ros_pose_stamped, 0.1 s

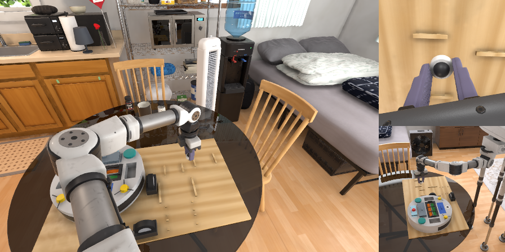R 739 -230 88, 1 -1 -100, -100 -8 -1, 29. Base. Camera 250 -32 655, 73 -30 -61, -37 -93 0
pose: {position: {x: 0.7393, y: -0.2296, z: 0.0882}, orientation: {x: -0.733, y: 0.680, z: -0.004, w: 0.000}}
gripper: {position: 0.0291}
base: {forward: 0.0000, left: 0.0000, turn_left: 0.000}

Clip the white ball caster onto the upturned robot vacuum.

pose: {position: {x: 0.7289, y: -0.1780, z: 0.1062}, orientation: {x: -0.733, y: 0.680, z: -0.001, w: -0.001}}
gripper: {position: 0.0000}
